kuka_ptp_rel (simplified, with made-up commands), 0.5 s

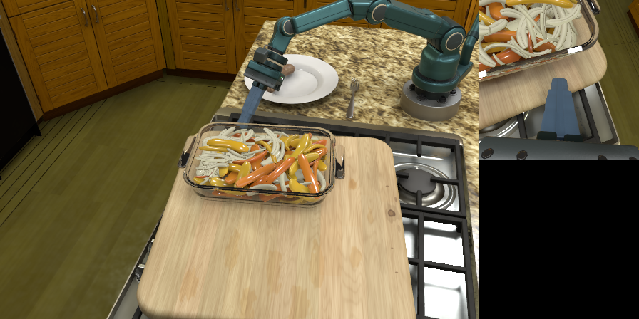R joints -56 57 43 27 47 124, 257 458 95, 3 65 -76, 99 10 13, 0. Camera -355 1139 770, 52 -56 -65, -76 -65 -5

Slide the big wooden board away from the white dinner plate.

PTP_REL {A1 -1.42, A2 4.21, A3 -2.23, A4 -1.71, A5 -1.21, A6 2.55}
GRIP(0.2)
